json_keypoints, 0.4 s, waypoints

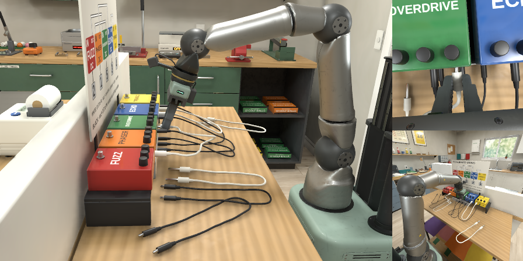R 546 43 92, 33 0 -94, 0 -100 0, 13. Camera 536 941 409, -7 -93 -35, -100 7 3
{"arm": {"points": [506.7, 42.5, 205.1, 545.9, 58.9, 91.7, 546.0, 26.3, 91.7]}}

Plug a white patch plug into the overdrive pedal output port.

{"arm": {"points": [523.3, 41.6, 204.2, 564.7, 51.6, 91.6, 564.8, 31.6, 91.6]}}
